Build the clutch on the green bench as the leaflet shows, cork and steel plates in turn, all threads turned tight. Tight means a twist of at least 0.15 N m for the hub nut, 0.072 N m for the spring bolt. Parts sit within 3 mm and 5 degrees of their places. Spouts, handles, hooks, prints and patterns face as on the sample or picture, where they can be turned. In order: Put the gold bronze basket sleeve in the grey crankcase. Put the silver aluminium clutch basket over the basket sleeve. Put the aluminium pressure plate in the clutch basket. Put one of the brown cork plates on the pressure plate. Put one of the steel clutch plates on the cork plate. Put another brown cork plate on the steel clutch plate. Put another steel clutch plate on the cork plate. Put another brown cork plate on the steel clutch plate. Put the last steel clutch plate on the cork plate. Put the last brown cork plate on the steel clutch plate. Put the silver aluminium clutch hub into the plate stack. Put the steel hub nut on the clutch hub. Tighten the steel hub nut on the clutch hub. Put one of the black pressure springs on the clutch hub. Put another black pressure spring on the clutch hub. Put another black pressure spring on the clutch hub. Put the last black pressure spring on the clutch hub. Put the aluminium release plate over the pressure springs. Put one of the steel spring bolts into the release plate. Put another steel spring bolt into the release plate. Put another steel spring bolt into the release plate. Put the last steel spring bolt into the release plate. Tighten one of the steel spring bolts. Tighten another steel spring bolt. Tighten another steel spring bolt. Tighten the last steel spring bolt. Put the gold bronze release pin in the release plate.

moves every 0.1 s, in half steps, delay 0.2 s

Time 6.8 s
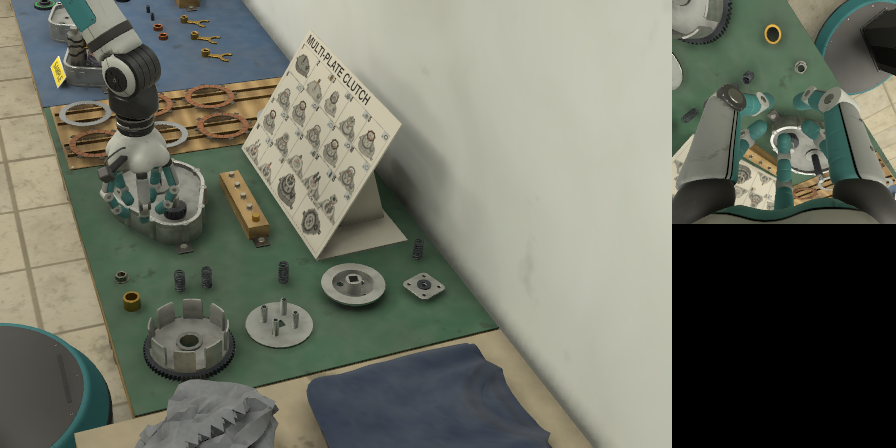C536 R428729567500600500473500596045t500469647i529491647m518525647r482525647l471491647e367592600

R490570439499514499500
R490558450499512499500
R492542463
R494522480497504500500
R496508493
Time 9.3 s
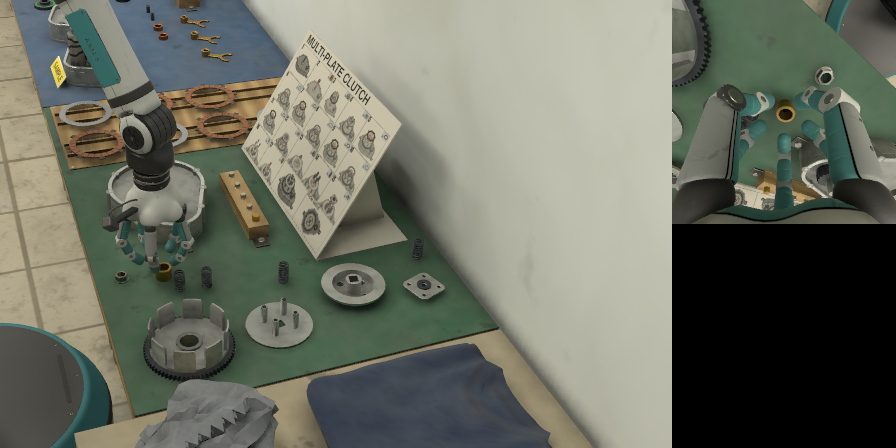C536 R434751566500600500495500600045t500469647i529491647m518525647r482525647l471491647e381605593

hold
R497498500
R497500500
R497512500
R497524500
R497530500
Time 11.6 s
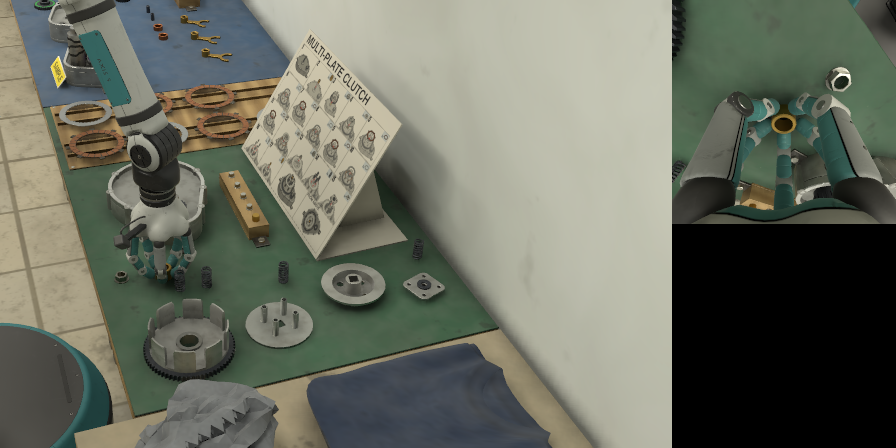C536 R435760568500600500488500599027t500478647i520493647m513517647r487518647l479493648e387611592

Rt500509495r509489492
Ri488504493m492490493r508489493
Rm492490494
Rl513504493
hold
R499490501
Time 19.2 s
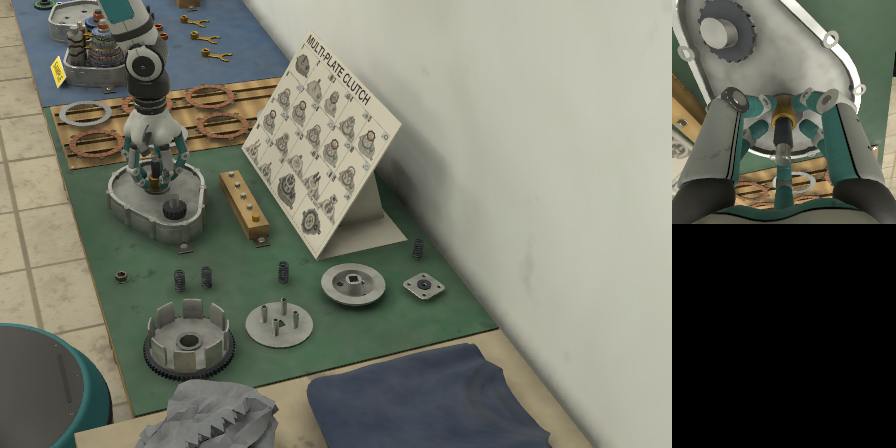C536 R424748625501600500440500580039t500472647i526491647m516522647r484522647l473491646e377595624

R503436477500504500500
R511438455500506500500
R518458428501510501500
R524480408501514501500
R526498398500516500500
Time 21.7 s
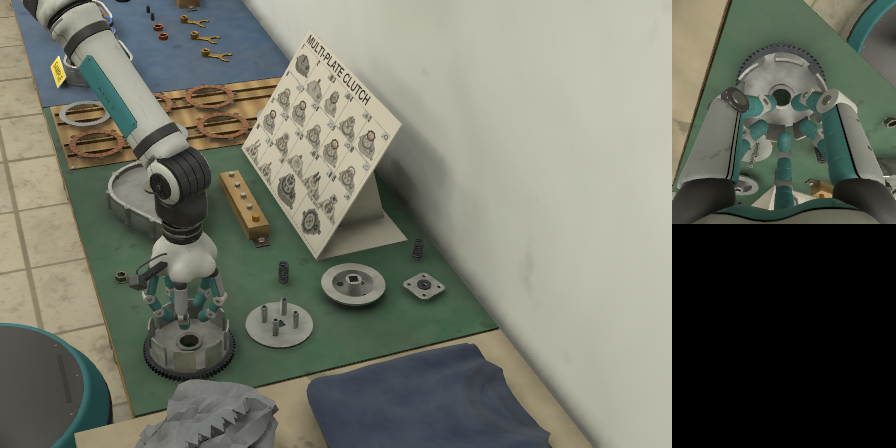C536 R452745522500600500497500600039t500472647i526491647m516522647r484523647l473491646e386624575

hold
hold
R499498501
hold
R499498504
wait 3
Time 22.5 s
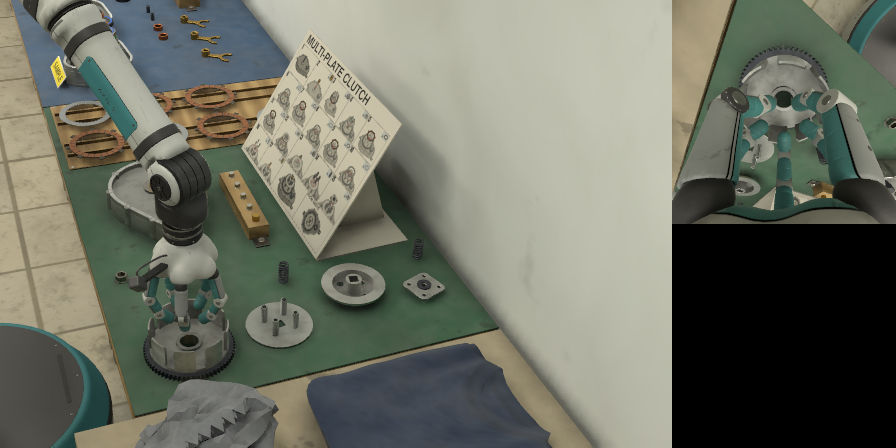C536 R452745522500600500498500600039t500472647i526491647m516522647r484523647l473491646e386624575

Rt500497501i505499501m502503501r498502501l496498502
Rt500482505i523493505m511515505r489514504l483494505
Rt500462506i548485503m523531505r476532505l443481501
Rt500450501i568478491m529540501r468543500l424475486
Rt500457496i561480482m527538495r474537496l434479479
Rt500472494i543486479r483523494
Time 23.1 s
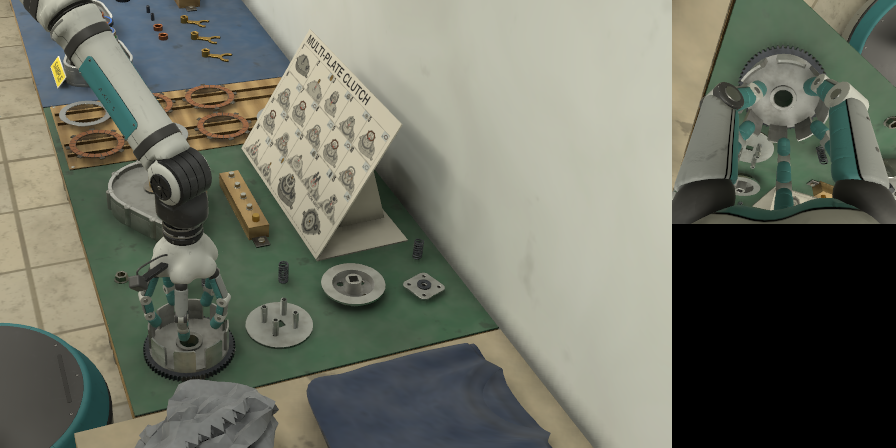C536 R452745522500600500498500600089t500447653i556482653m530542652r469542653l441481653e386624575

Rt500486496l485495488
Rt500494498i511497491l493498494
Rr499502499
R499506501t500506500m498497500r502498500
R500524503t500506500i501499499m497496500r503497500
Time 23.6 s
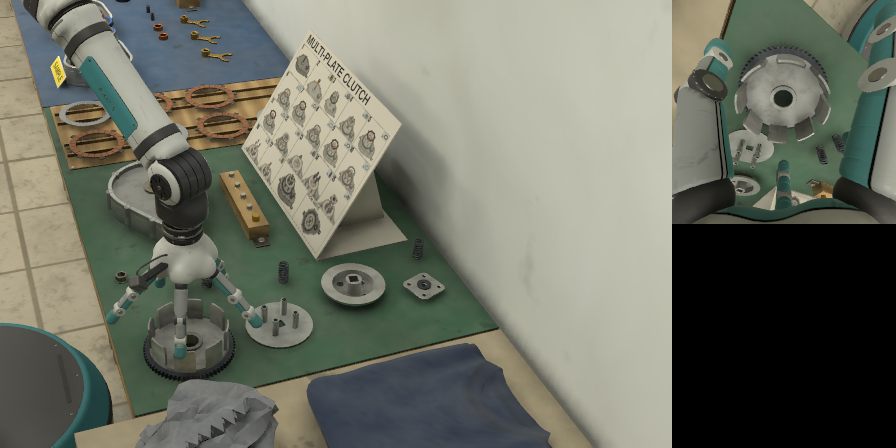C536 R452745522500600500498500600158t500409647i611464631m552573647r447572647l388464630e386624575

R500538503m497496500
R500542503t500503500m498496500r502497500
R499536501t500503500m498497500r502497500
R499526501
R497514500m499498500
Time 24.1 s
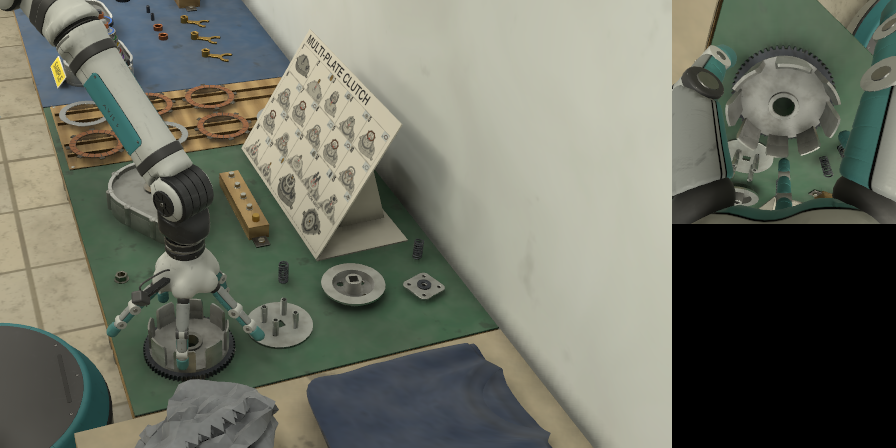C536 R453753523500600500498500600151t500416647i613463629m548567647r451568647l387463629e388629574

Rt500512502i497501503m493490502r506491502l502501502
Rt500501499i500501500m500500499r500499499l500500499
Rt500506501i499501501m497495501r503495501l501500501
R499498501t500494499i502500499m504505499r497504499l499499499
Rt500499499m499499499r500500499
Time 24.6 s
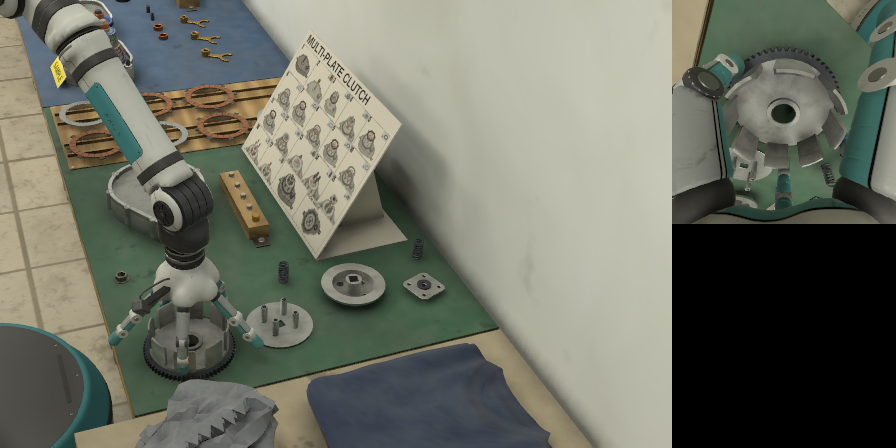C536 R453756523500600500498500600137t500423648i611464630m545562648r455562648l389464630e389631573

Rt500502499m499498499r501499499
Rt500506499m498498499
Rt500506500m497496500r502497500
Rm497496500r502497500
Rm497496500r502497500
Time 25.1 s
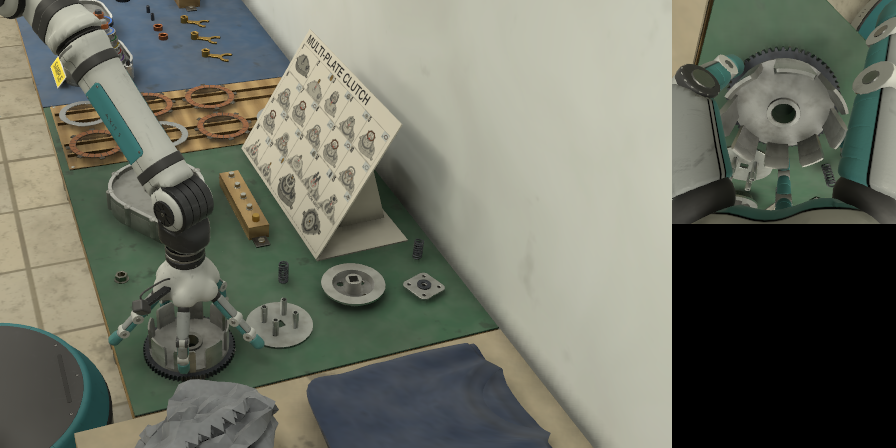C536 R453756523500600500498500600134t500426647i612464631m544560647r455561647l387463629e389631573

Rt500501500m497496500r502497500
Rt500502500m497496500r502497500
Rt500503500m500499500r503497500
Rt500498500r503497500
Rr503497500
Rt500506500i501499499m496495500r503496500
Rt500522500i499500501m489485500r510486500l503501502
Rt500534497i496501504m482475498r517477498l505502505
Rt500537495i493502506m480473497r519474497l506502505
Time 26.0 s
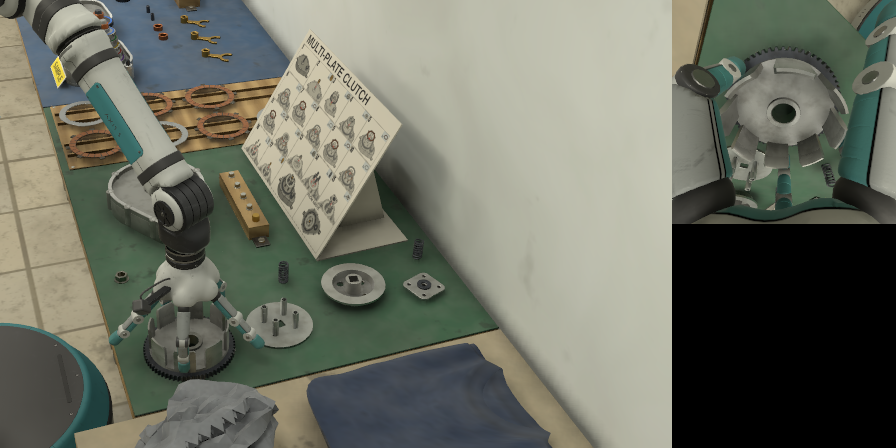C536 R453756523500600500498500600125t500427647i611464631m541556646r460556647l387463629e389631573

Rt500537494i493502506m479471496r520472496l506502505
Ri494502505l506502505
Rt500536495i495502504l506502505
Ri496501503l506502504
R497490503
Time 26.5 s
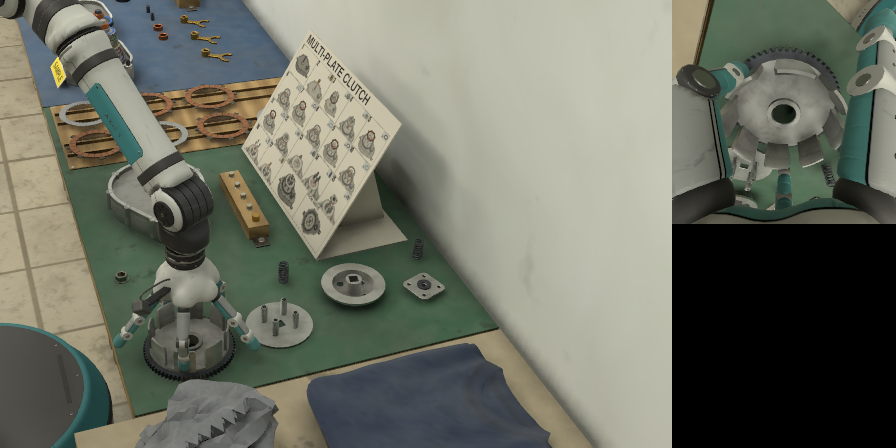C536 R453756523500600500498500600121t500431647i604466637m540555646r460555647l395466636e389631573

R497478503
R496466513500498500500i499501501l505502503
R491462528500496500500l506502504
R484456549499492499500
R480450568499488499500
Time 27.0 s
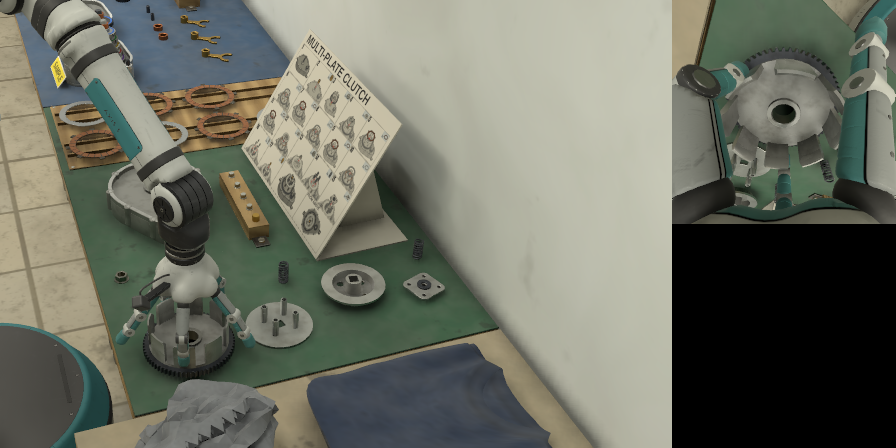C536 R452754524500600500497500600121t500431647i601467640m540556646r460555647l402468640e388629574

R476444583500484500500
R473446592501482501500
R473448595501480501500
R472454596501478501500
R472458599500476500500
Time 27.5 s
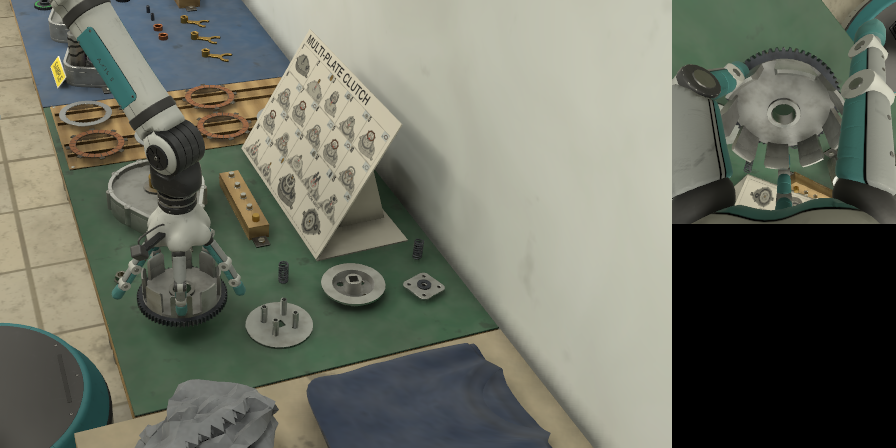C536 R447742542500600500485500599121t500431647i600468640m540556646r460555647l407470644e383612585

R470462600500476500500
R470466603501476501500
R470468603501474501500r521473496l499500499
R470468603503474500500
R469468602501476499500
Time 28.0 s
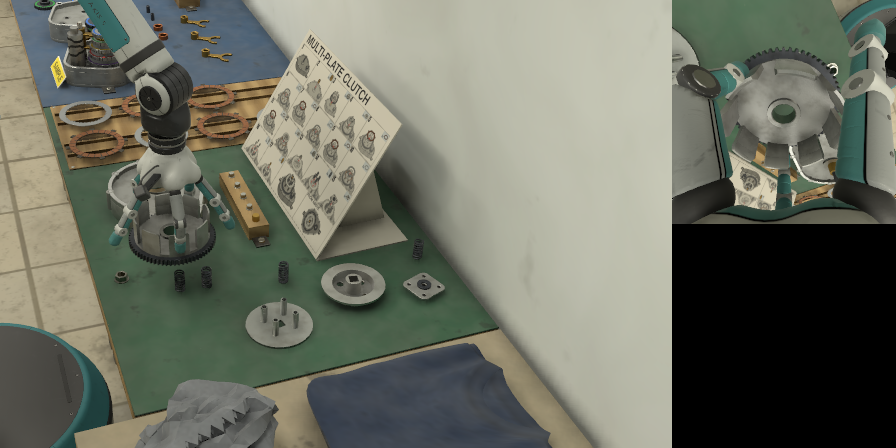C536 R440733569500600499464501593121t500431647i600468640m540556646r460555647l407470644e375598600

R470468600500478500500l502501501
R472468602501478501500
R472472602501478501500
R470478603501478501500
R472482599503482500500
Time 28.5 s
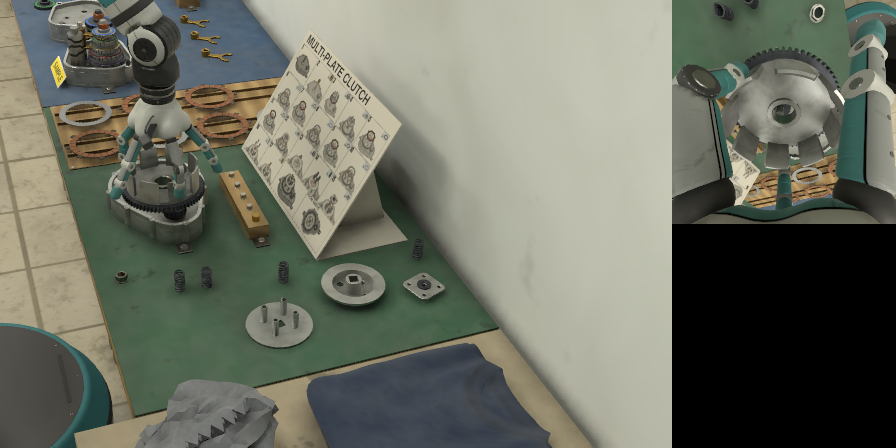C536 R432726596500600499444501583121t500431647i600468640m540555646r461556647l408470644e364589613

R474488588503486500500
R479492569500490500500
R483494554500492500500
R490494535
R494496514503498500500
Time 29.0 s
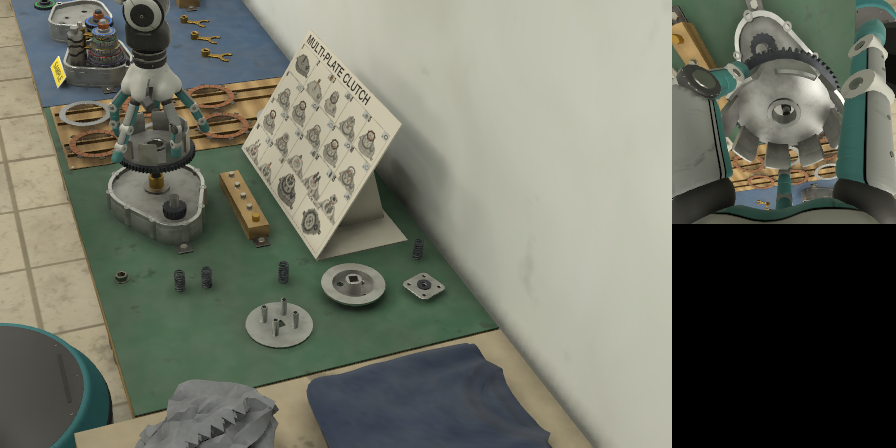C536 R425723621500600499432500573121t500431647i600468640m540555646r461556647l409471645e357585622

hold
hold
hold
hold
R499494499
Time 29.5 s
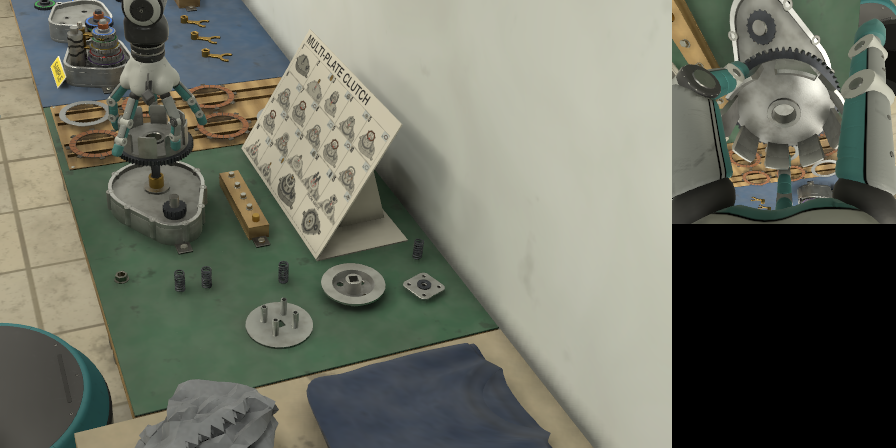C536 R424723626500600500430500572121t500431647i600468640m540555646r461556647l409471645e356584624

R500494497
Rm478472496l501500500
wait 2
R496502499l501500500
R494512497
R496522496
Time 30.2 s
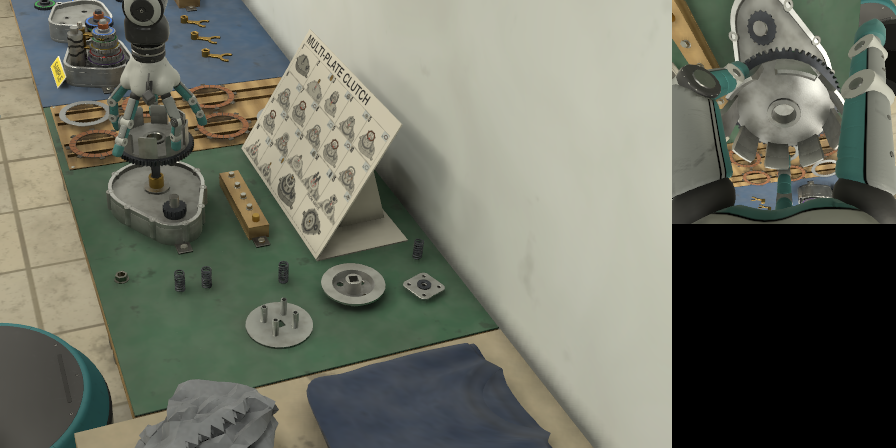C536 R424723625500600500430500572121t500431647i600468640m540556646r460555647l410471645e356585623

R497528497
R499536499
R497540500
R499538499
R499534499
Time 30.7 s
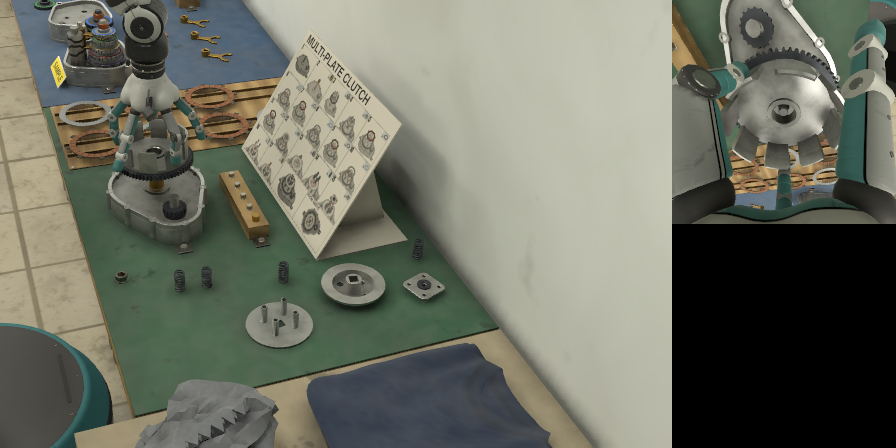C536 R424731625500600500430500572121t500431647i600468640m540556646r460555647l411471645e362587624

R499524499
R497516500
R497506500
hold
hold
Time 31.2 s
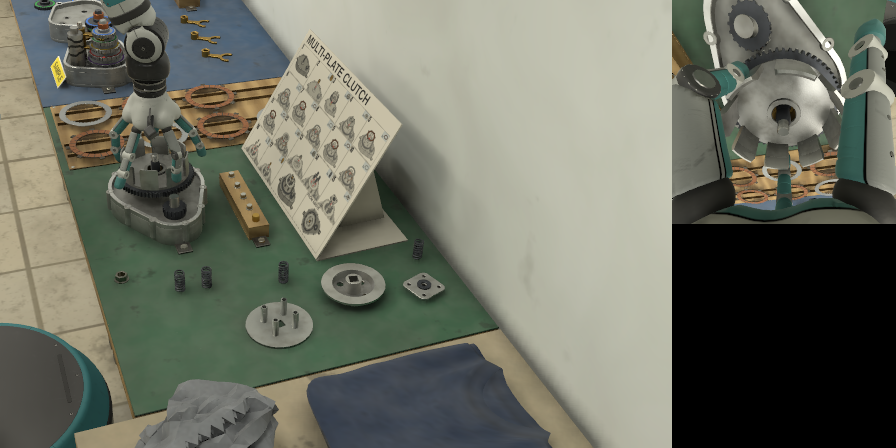C536 R424741625500600500430500572121t500431647i600468640m539556646r460555647l411471645e370591624

R499506499
R499516499
R499518499
R499510499
R499504499
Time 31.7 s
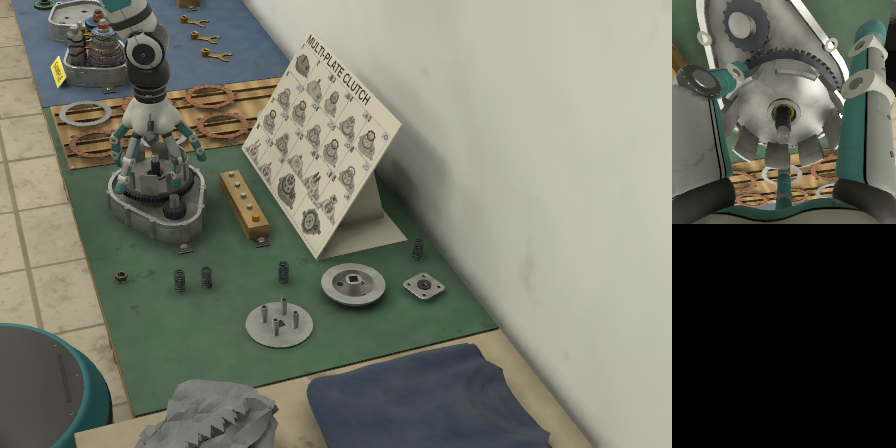C536 R424744625500600500430500572121t500431647i600468640m540556646r460555647l411471645e372592624

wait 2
R499500499t500519500m489485500r511486500
Rt500501500m500500501r500500501
Rt500499500m500501500r500501500
hold
Rt500499500m500500499r500500499
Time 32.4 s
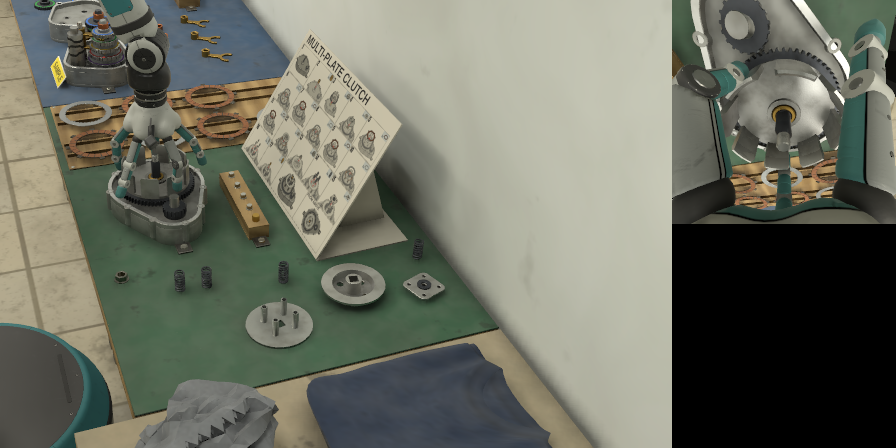C536 R424745625500600500430500572123t500431647i600468640m540557647r460556647l411471645e374594624

Rm501500500r499500500
Rt500495500i501500499m503503500r497503500l498500499
Rt500492500i506498495m505506501r494507501l489496494
Ri505498496r495506500l484495491
Rt500497500i512496490m502503500r498503500
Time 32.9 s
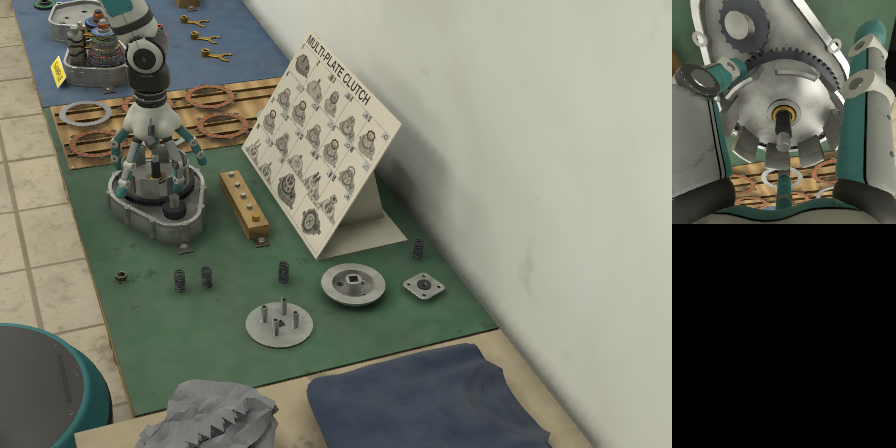C536 R424745625500600500430500572128t500428646i600468640m542559646r458558646l410471645e374594624

Ri511496491l488496491
Ri508497493l491497492
Ri504498496
Ri504498496
Rl498499498
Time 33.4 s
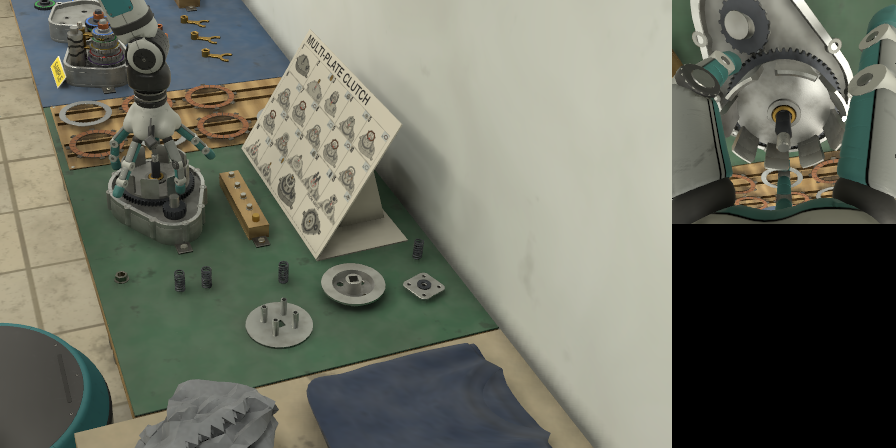C536 R424745625500600500430500572141t500421647i607465634m546563647r454564647l393465635e374594624

R499490499
R499476499i501500499
R500464494500502500500
R503456489500504500500
R518458470500510500500
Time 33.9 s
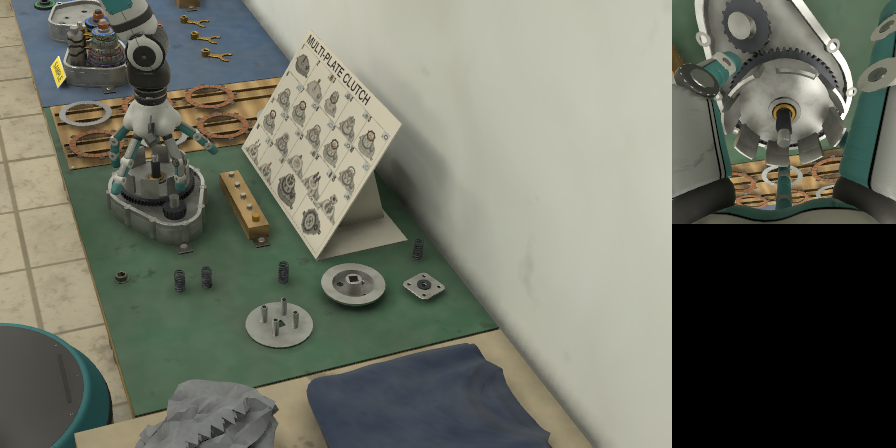C536 R424743625500600500430500572140t500422647i612463629m546563647r454563647l388463629e372592624

R540466443500518500500
R554478424500526500500
R557488415499532501500
R555494414499534501500l499500500
R554500412500536500500
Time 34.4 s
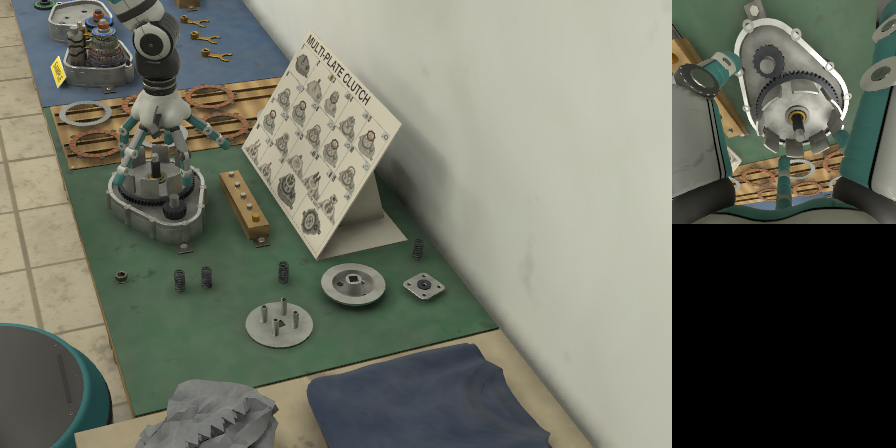C536 R432734614500600500440500580140t500422647i612463629m546563646r454563647l388463629e369591619

R554504412499538499500
R554508412499540499500
R554508412499542499500
R554508412499542499500
R554506412499542499500
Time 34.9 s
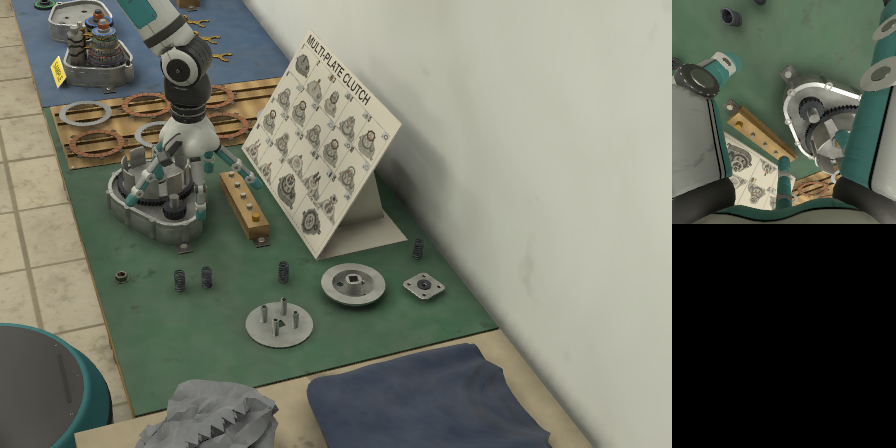C536 R447735591499600500471500596140t500422647i612463629m546563646r454563647l387463629e379598609

R552506414499542499500
R552508414499542499500
R552508414499542499500
R554508412499540499500
R555506414499538499500
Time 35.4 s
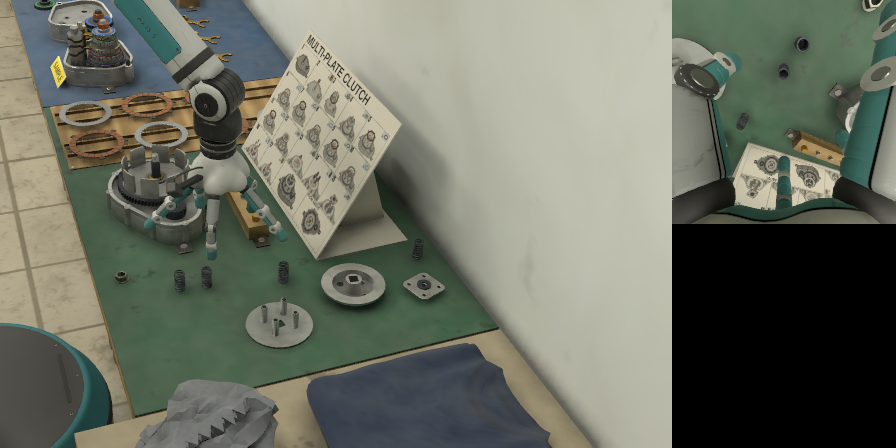C536 R462737568500600500511500599140t500422647i612463629m546563646r454563647l387463629e388610597

R555510417499536499500
R557516421499536499500
R555522431499532499500
R552526448499526499500
R545526466499518499500
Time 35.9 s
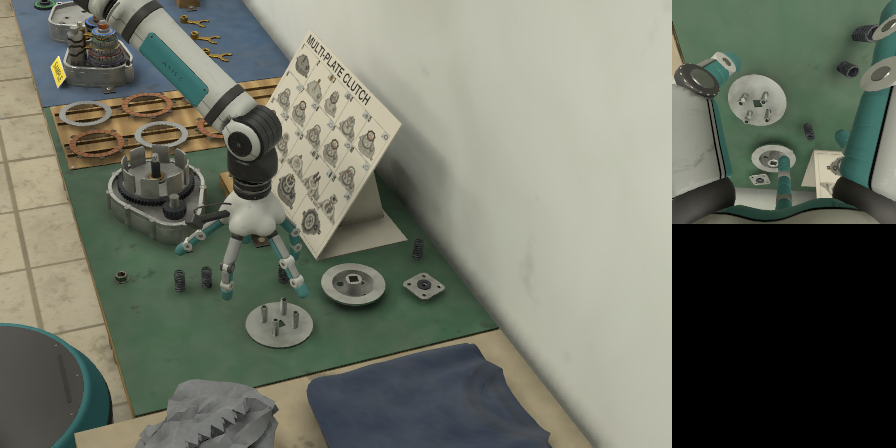C536 R478741545499600500545500589140t500422647i612463629m546563646r454563647l387463629e397631586

R537526480499512499500
R523518492500508497500
R508506497
hold
hold
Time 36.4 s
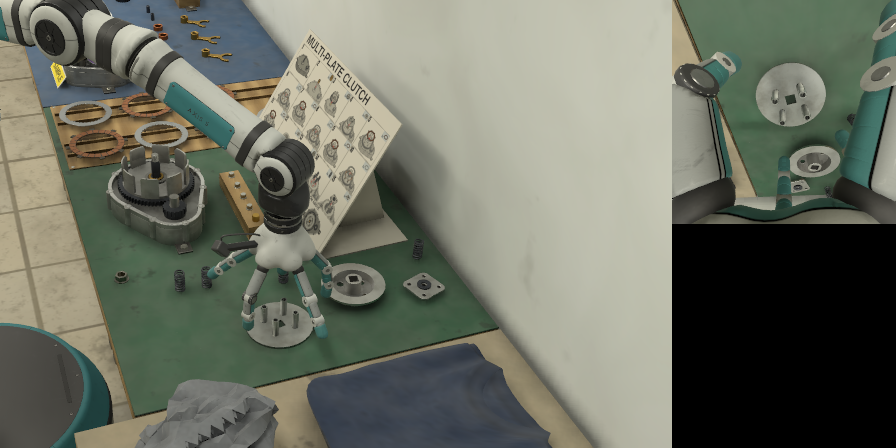C536 R489748536499600500559500581140t500422647i612463629m546563646r454563647l387463629e403654582

hold
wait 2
R497498503
R496496504
hold
hold
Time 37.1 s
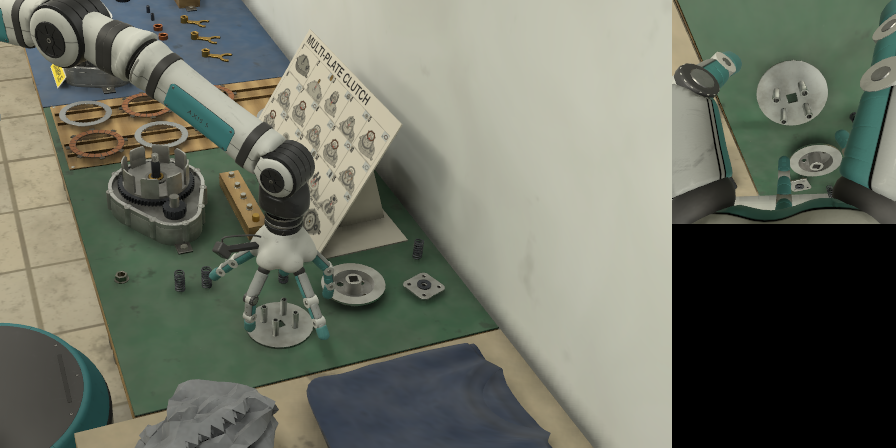C536 R489748536500600500559500581140t500422647i612463629m546563646r454563647l387463629e403654582

hold
Rt500520502i498501501m490486502r509487502
Rt500528503i485505511r510485502l513504510
Rt500528502i485505511m491487502r510485502l515505512
Rt500526498i485505510m494491499r511485500l515505511
Rt500518497i485505508r511486499l515505509
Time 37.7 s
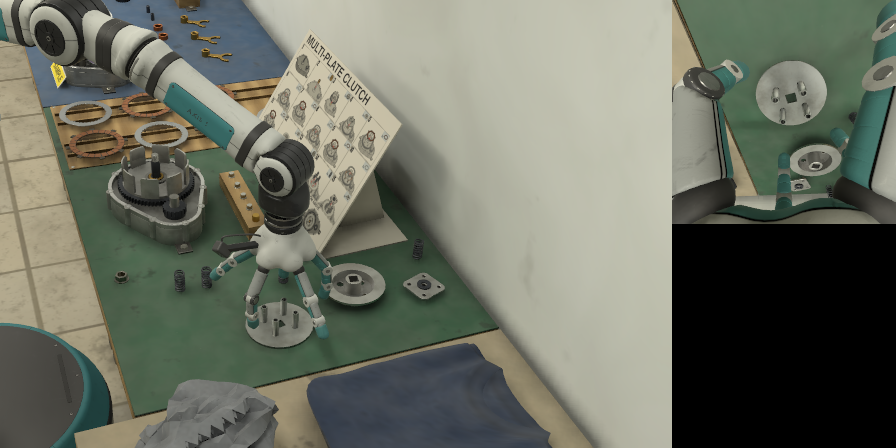C536 R489748536500600500559500581116t500437649i609465632m539555648r460555648l389464631e403653582

Rt500511497i487504507m497495498r511486498l512504506
Rt500503499r508489498l510503505
Rl506502503
hold
hold
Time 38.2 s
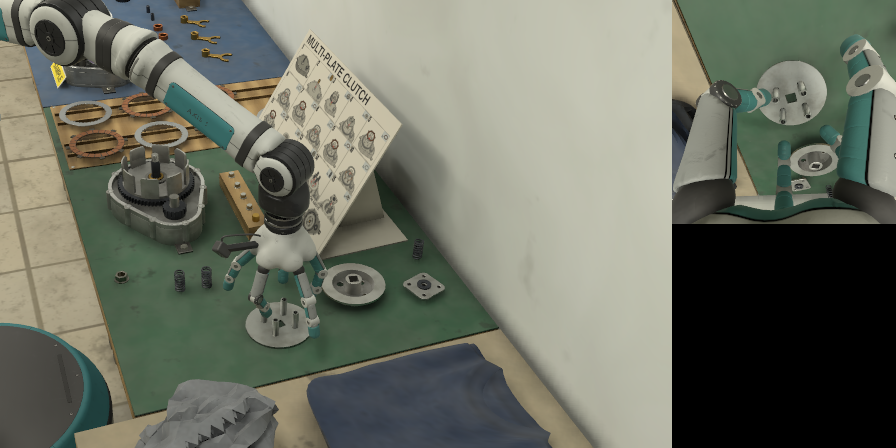C536 R489748536500600500559500581074t500464646i588472645m532545647r475535647l411471645e403653582

R501512501
R501526501499502501500
R500534503
R500528500
R497522500
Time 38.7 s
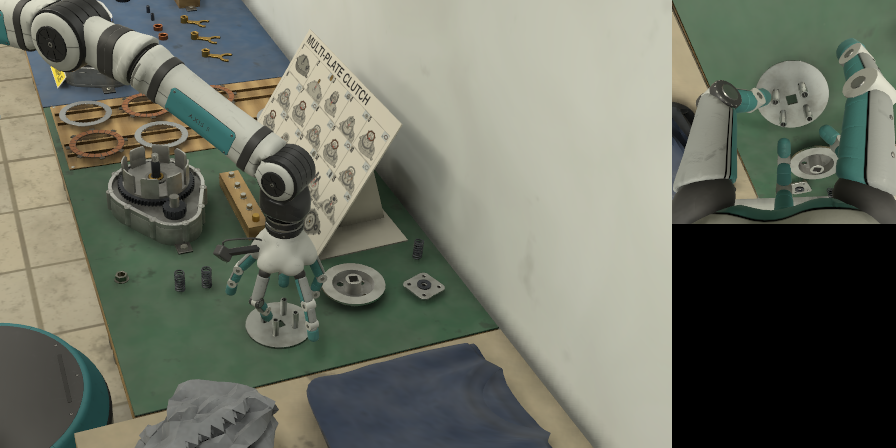C536 R489751536499600500560500580071t500463647i586472646m532544646r477532647l414472647e404657582

R496516501
R499506501
R499500501
hold
hold
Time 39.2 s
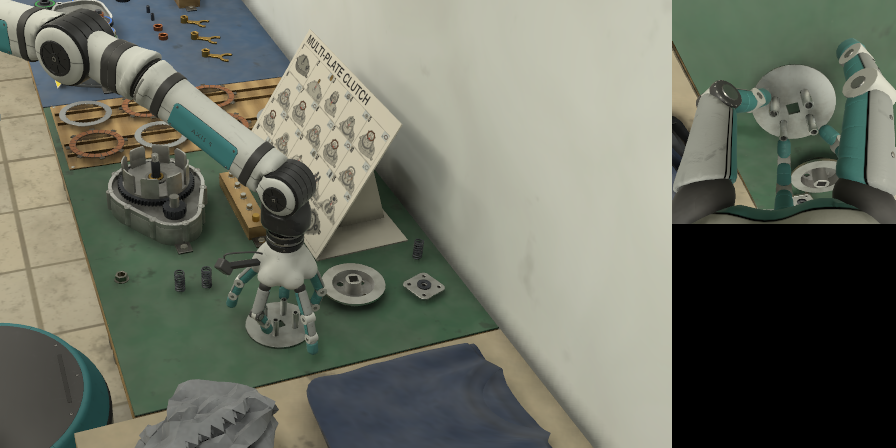C536 R490757536499600500560501580071t500463647i586472646m532544646r477532647l414472647e404662582

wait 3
Rt500508500m496495500r503496500
hold
Rm496495500
Rt500503500m497496500r503496500
Rt500505499m496495500r503496500
Rt500507499m496494500
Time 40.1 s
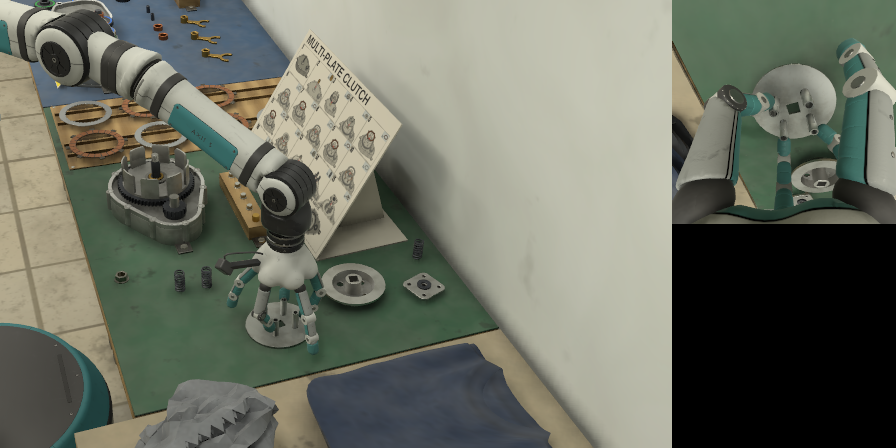C536 R490757536499600500560501580061t500469647i586472646m529541647r480528647l414472647e404662582

Rt500508498m496494499r503496500
Rt500509497m495493498r503495499
Rt500510496r504494499
Rt500510495r505493497
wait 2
R497486503t500501500m498497500r502496498
R496472504m497495500r504494498
R492460511t500502499m496494499r504492497
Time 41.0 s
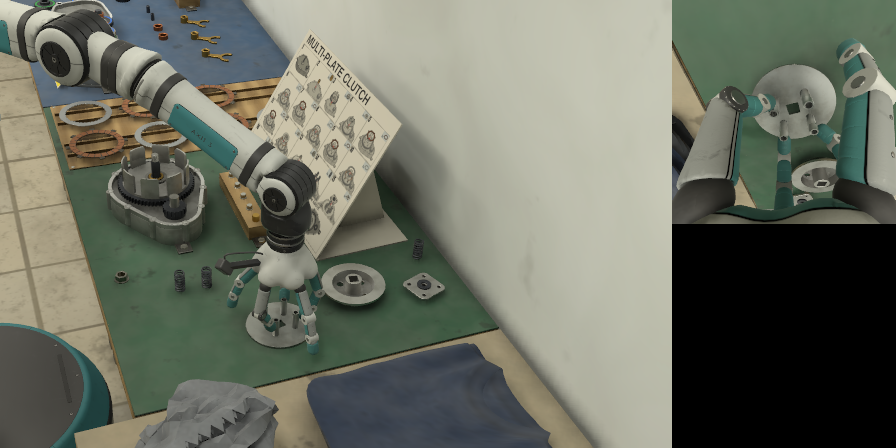C536 R490757536499600500560501580059t500471647i586472646m529540647r480528648l414472647e404662582

R484454521t500505498m495493499r505493497
R477444534500502500500t500508496m494493498r505493497
R469436545500504500500t500511495r506494497
R459434558500504500500
R449440568500504500500
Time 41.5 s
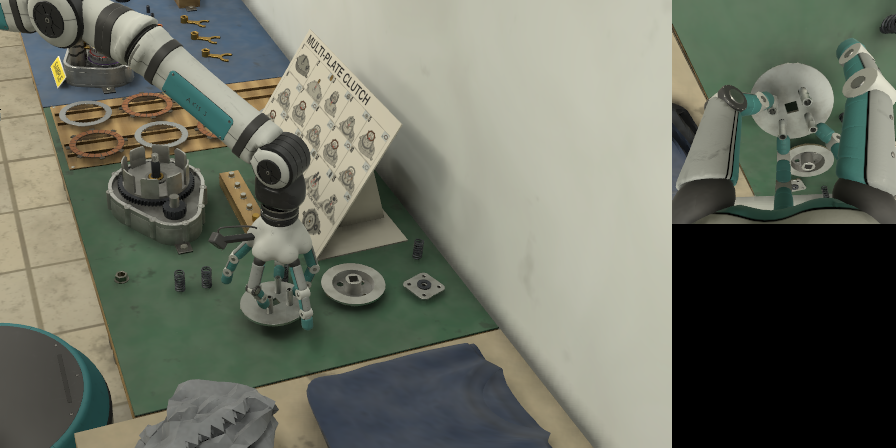C536 R486746541500600499561501579058t500468647i586472646m529538647r480526647l414472647e403647584

R442454575500506500500
R436466581501506501500
R435474582501506501500
R436478583501506501500
R433480583501506501500
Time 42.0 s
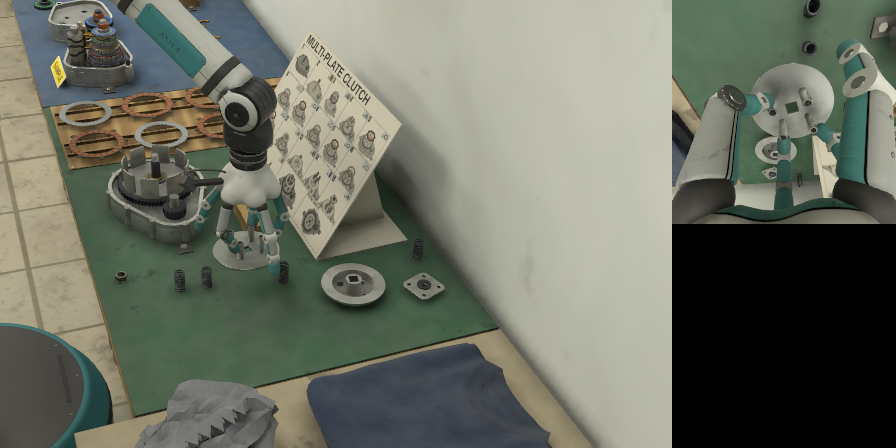C536 R472734561500600499565501576058t500469647i586472646m529539647r481527647l414472647e393619594

R433480583501506501500
R435478582500506500500
R435478582500506500500
R435478582501504501500
R435478582501504501500
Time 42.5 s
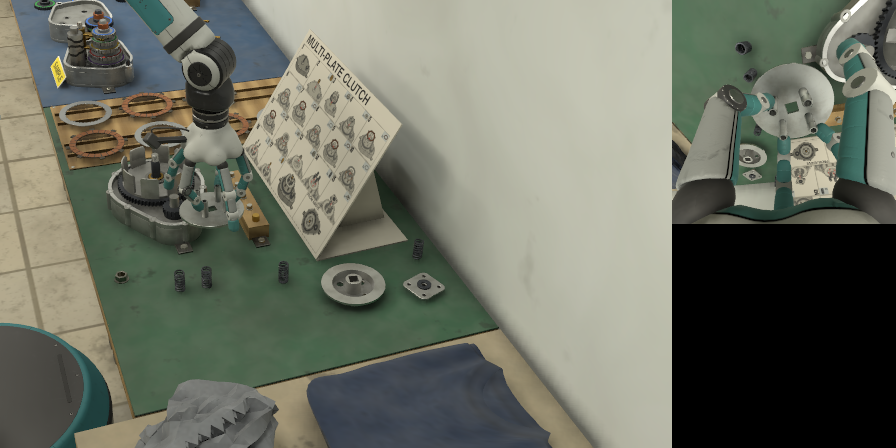C536 R455729583500600499569501572058t500469647i586472646m529539647r481527647l414472647e382601605

R436478581501506501500
R435480582501506501500
R435482582501506501500
R438484579
R443490571503504500500
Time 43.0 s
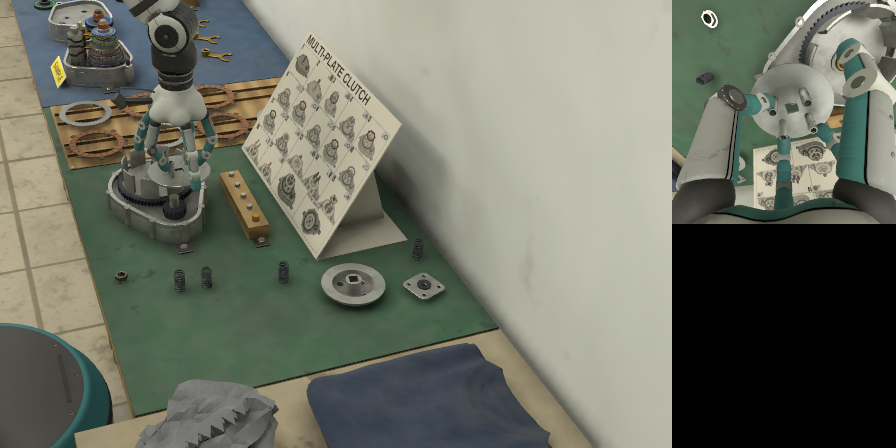C536 R438724605500600499573501569058t500469647i586472646m529539647r481527647l414472647e368590615

R452496562
R462506547501502501500
R473512533
R487508516
hold
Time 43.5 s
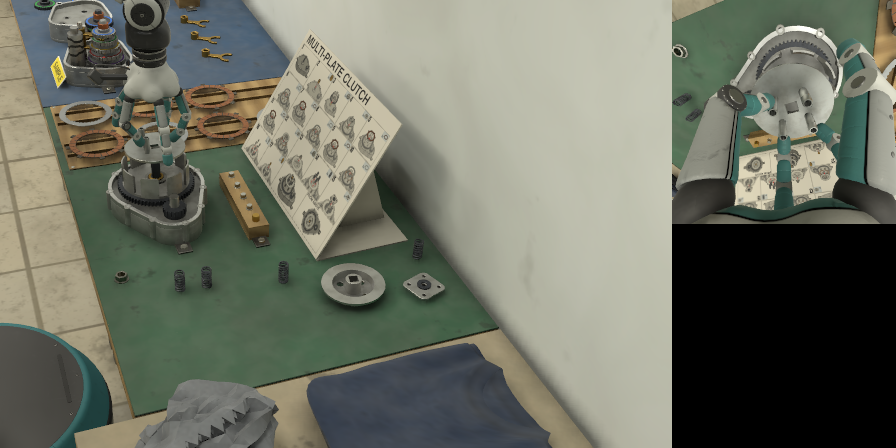C536 R425724621500600499574501567058t500469647i586472646m529539647r481527647l414472647e357585622

hold
hold
hold
hold
R499498496
hold
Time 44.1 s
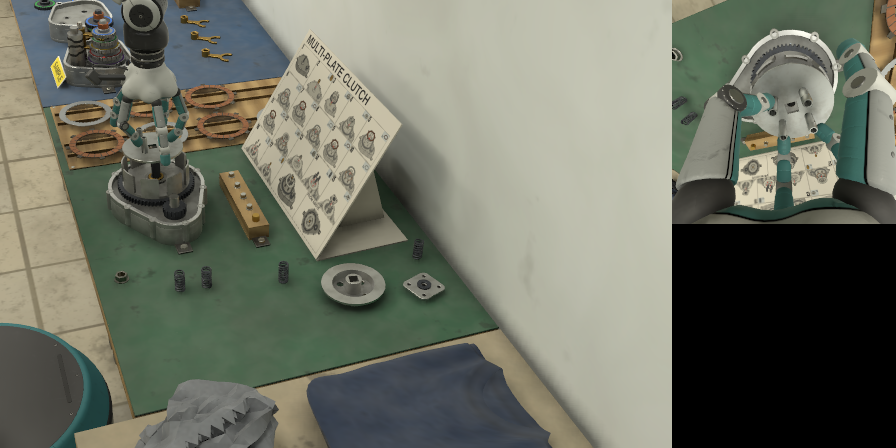C536 R424724623500600500574501567058t500469647i586472646m529539647r481527647l414472647e357585623

R499498499
hold
hold
R501502499503502500500
R504506499506504503500
R503510497
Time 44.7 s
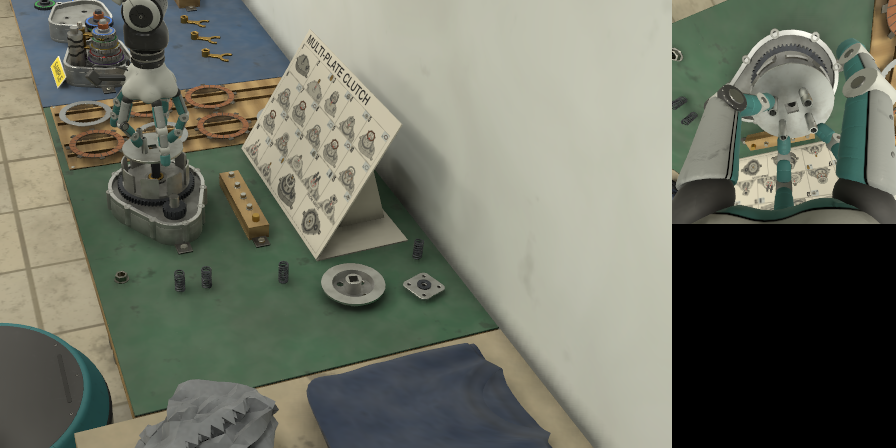C536 R424725622500600500575500567058t500469647i586472646m529539647r481527647l414472647e357585623

R500510497
R499512499
R497516500
R497516500
R499512499
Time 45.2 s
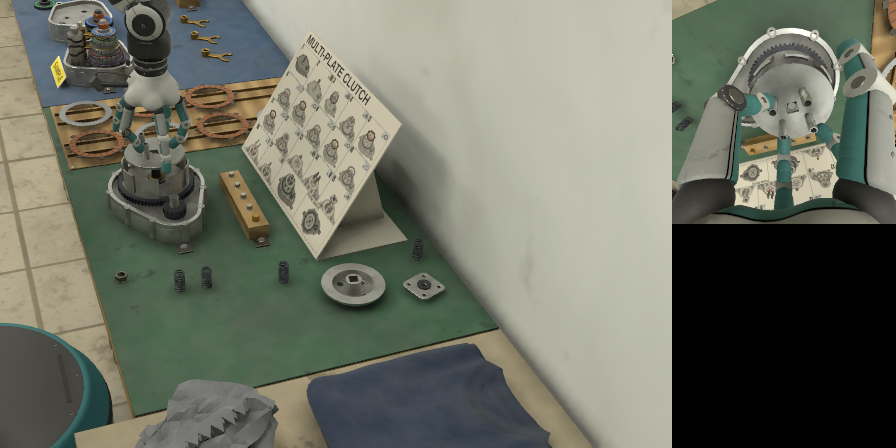C536 R425728622498600502576500565058t500469647i586472646m529539647r481527647l414472647e361586622

R499510499
R499508499
R499504499
hold
hold
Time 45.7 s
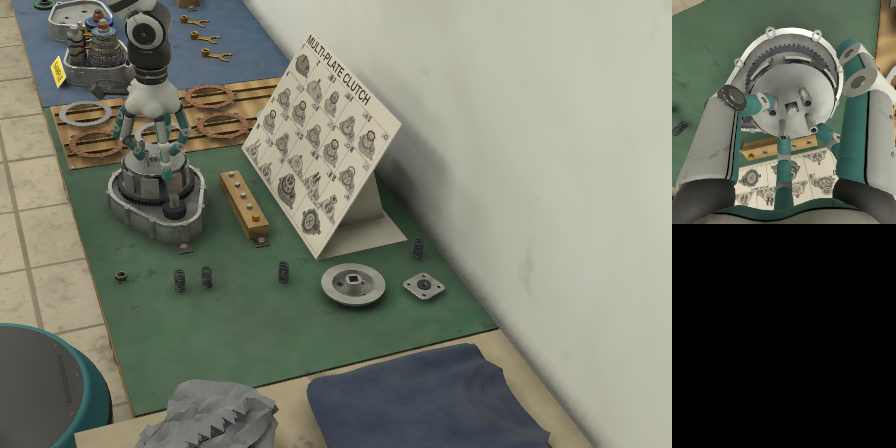C536 R425732623498600502576500565058t500469647i586472646m529539647r481527647l414472647e364588622

R499510499
R499524499
R499528499
R499526499
R497520500
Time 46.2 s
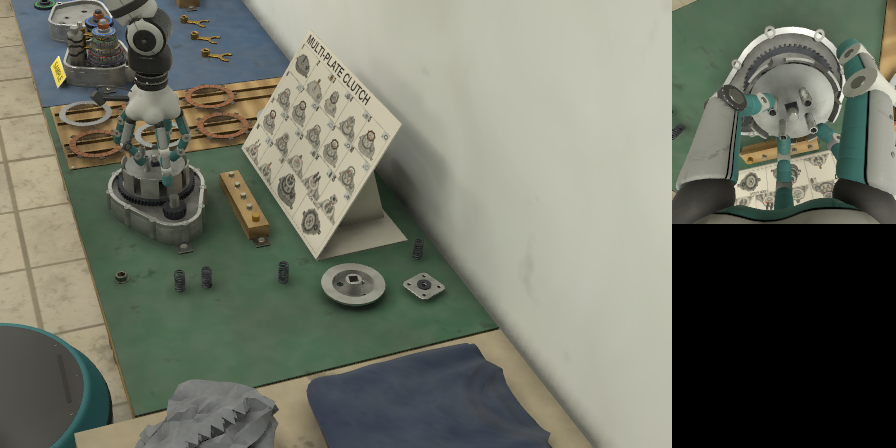C536 R425736622498600502576500565058t500469647i586472646m529539647r481527647l414472647e367589622

R497514500
hold
R499500499
hold
hold
